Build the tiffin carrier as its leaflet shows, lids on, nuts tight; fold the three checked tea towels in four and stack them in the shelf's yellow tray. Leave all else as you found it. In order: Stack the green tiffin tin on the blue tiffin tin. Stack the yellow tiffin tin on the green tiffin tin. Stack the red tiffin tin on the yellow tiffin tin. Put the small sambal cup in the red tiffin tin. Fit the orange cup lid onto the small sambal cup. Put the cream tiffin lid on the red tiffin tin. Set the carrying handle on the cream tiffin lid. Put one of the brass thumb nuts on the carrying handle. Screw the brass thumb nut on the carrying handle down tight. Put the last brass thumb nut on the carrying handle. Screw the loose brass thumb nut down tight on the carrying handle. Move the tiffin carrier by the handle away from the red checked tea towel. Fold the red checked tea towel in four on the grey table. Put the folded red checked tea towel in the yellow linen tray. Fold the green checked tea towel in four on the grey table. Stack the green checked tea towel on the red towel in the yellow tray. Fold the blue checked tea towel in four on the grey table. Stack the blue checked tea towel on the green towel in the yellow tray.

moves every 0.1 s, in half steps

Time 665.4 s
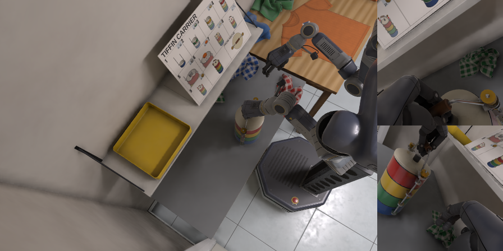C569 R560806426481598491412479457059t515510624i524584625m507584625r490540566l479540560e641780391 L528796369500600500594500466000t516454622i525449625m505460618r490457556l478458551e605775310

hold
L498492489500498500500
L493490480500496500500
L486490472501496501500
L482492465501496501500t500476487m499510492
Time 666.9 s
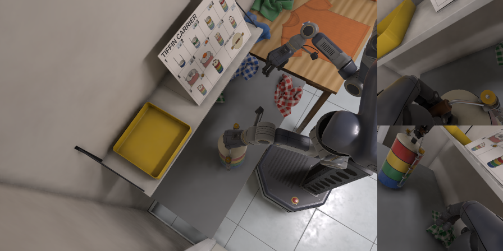C569 R560806426481598491412479457059t515510624i524584625m507584625r490540566l479540560e641780391 L506796336500600500598500481000t516454622i524450625m505461618r490457556l478458551e601776314

L466492444499492501500
L469492445499492501500
L469490445500492500500
L467488446500492500500
L469490447499492501500
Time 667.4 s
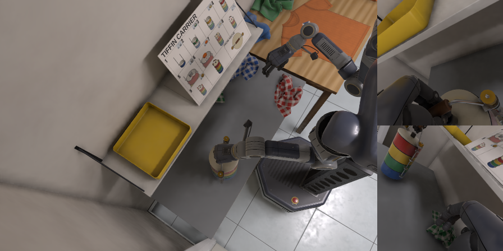C569 R560806426481598491412479457059t515510624i524584625m507584625r490540566l479540560e641780391 L496796321500600499599500489000t516454622i524450625m505461618r490457556l478458551e592779313

L469490447500492503500
L470490449501492501500
L470490452500492500500
L470490452500492500500
L470490452499492501500
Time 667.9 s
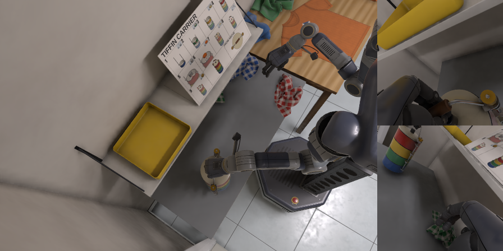C569 R559806426481598491412479457059t515510624i524584625m507584625r490540566l479540560e641780391 L486796308500600500600500496000t516454622i524450625m505461618r490457556l478458551e582780310

L471490453499492501500
L471490453500492500500
L471488453501492501500
L473488452500492503500
L471490453499492501500
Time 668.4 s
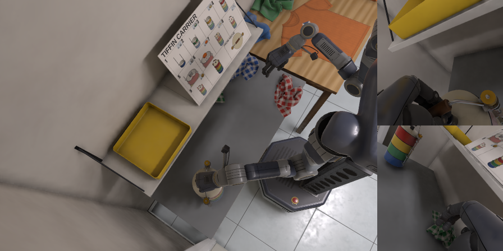C569 R559806426481598491412479457059t515510624i524584625m507584625r490540566l479540560e641780391 L477796294500600500600500504000t516454622i524450625m505461618r490457556l478458551e572780305

L471490453499492501500e466496471
L473488455500492500500e468494470
L473488455500492500500m499510492e467494473
L473488457499492501500e467494476
L477488459499492501500
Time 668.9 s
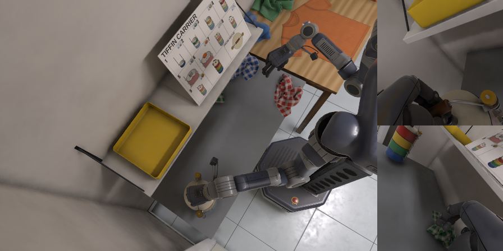C569 R559806426481598491412479457059t515510624i524584625m507584625r490540566l479540560e641780391 L468796282500600499599500511000t516454622i524450625m505461618r490457556l478458551e563779298

L481488466
L486492475501496501500
L492498485
L500502494
L504502499
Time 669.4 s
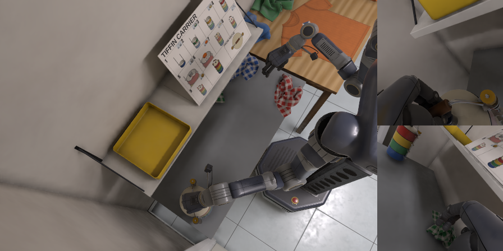C569 R559806426481598491412479457059t515510624i524584625m507584625r490540566l479540560e641780391 L464798277500600500599500514000t516454622i524450625m505461618r490457556l478458551e559778296

L504502502
L504496502
hold
Li492524486m499510491
hold
